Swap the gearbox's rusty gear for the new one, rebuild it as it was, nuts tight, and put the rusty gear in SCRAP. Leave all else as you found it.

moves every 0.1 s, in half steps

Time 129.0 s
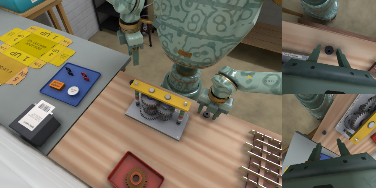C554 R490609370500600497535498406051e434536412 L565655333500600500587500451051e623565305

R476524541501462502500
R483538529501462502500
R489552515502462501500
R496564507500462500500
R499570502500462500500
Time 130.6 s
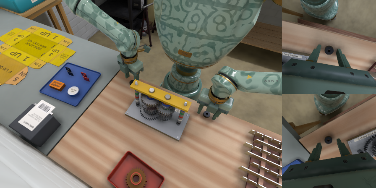C554 R486647375500600498572499431051e433556410 L565655333500600500587500451051e623565305

R501508502
R501516504
R501524504
R501526502
R501522502
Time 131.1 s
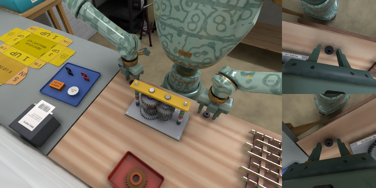C554 R486653375500600498572499431051e434559409 L565655333500600500587500451051e623565305

R500516500
hold
R501502502
hold
hold
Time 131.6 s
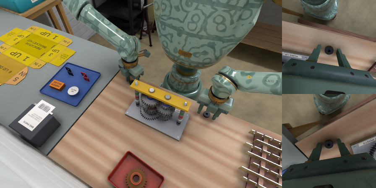C554 R486654376500600498572499431051e434561409 L565655333500600500587500451051e623565305

R500500500500500500460 L500500500500500500460
R500500500500500500460 L500500500500500500460
R500500500500500500460 L500498500500500500463
R500498500500500500490
R500498500500500500490
R500498500500500500490
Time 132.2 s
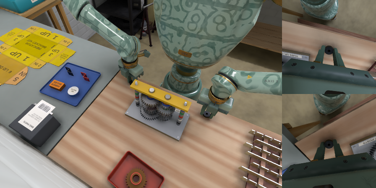C554 R486654375500600498572499431027e434561409 L565655333500600500587500451027e623565305

R501494502 L501494502
R501484502500498500500 L501484502500498500500
R501470502500492500500 L500470500500494500500
R502444501500484500500 L500444500500490500500
R502418499498476501500 L500418500500484500500
